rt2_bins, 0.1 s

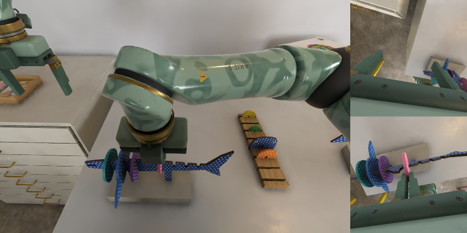R 359 35 172, 17 -1 -99, -3 -100 0, 5. L 504 327 249, 0 0 -100, 0 -100 0, 110. Base. Head 0 43. Camera 158 0 485, 73 0 -69, 0 -100 0

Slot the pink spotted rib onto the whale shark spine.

0 128 128 123 128 128 128 255 128 128 128 128 128 128 0 128 128 128 128 128
